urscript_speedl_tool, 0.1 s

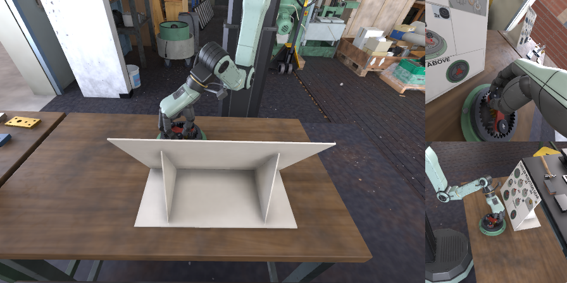R -97 436 509, 0 100 0, -94 0 -34, 17, tips 15 36 148, 31 70 149, 8 73 150, -14 52 67. Base. Camera 511, 2 68 74, 100 -4 0

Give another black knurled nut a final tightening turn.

speedl(in_tool([-0.001, 0.000, -0.003, 0.03, 0.00, 0.01]), a=5)
rq_move(216)
set_thumb([0.000, 0.000, 0.000])
set_index([0.000, 0.000, 0.000])
set_middle([-0.001, 0.011, 0.000])
set_ring([0.000, 0.000, 0.000])
set_base([0.000, 0.000, 0.00])
